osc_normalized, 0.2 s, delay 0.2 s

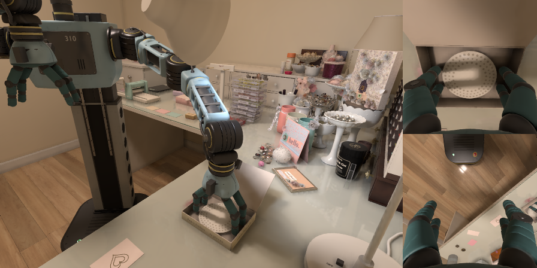R 407 63 287, 0 0 -100, 0 100 0, 112, tips 19 -66 131, 19 66 131, -19 66 131, -19 -66 131. L 560 487 19, 0 0 -100, 70 71 0, 101, tips 19 59 131, 19 -59 131, -19 -59 131, -19 59 131. Camera 981 390 435, -91 10 -41, 11 99 1

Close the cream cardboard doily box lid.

[0.000, 0.000, 0.000, 0.000, 0.000, 0.000, -1.00, 0.000, 0.000, 0.000, 0.000, 0.000, 0.000, 0.000, 0.000, 0.000, 0.000, 0.000, 0.000, -0.070, 0.036, 0.131, -0.012, -0.014, 0.000, -0.81, 0.000, 0.000, 0.000, 0.000, 0.000, 0.000, 0.000, 0.000, 0.000, 0.000, 0.000, 0.000]
